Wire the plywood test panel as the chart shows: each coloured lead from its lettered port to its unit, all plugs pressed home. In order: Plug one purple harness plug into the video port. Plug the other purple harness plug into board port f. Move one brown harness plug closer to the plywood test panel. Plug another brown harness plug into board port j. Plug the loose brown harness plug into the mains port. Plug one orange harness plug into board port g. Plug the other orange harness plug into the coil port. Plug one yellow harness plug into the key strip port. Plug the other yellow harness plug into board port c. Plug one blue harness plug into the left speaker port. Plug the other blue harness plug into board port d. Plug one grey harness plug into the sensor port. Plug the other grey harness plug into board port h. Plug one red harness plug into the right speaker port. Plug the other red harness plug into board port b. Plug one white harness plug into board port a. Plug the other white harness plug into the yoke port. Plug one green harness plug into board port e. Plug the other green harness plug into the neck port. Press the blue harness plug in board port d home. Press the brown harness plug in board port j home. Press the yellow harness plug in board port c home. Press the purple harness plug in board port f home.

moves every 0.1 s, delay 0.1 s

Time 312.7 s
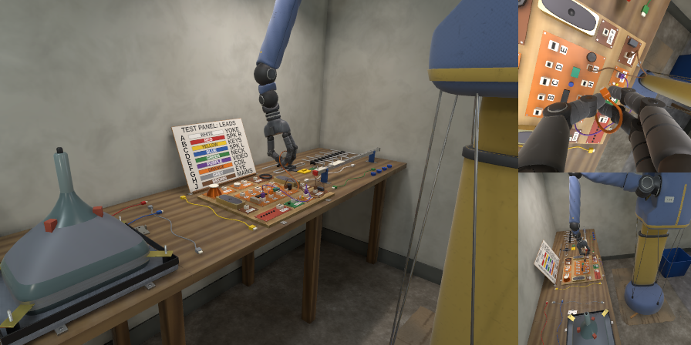C516 R529585579529595487590468470000t500490675i515515679m485500673e542400590

R469506549486471501500
R469507547486472501500
R471509546488477501500
R474513544491482501500
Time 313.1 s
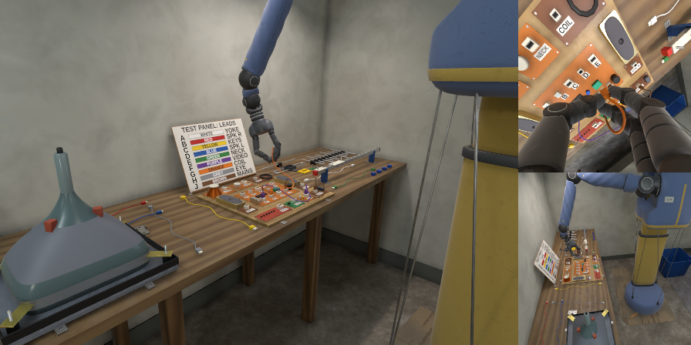C516 R515588600535592480593468514000t500490675i515515679m485500673e534410587

R476518541495489501500
R479521538498494501500
R482521532
R486519527
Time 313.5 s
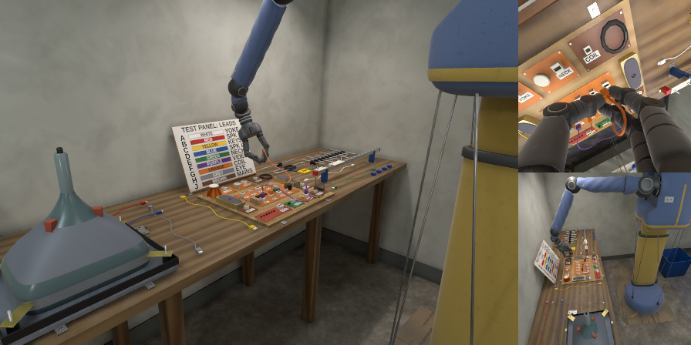C516 R506595617538590477590470530000t500490675i515515679m485500673e527427582

R490514518501500501500
R495508512
R499504505
hold
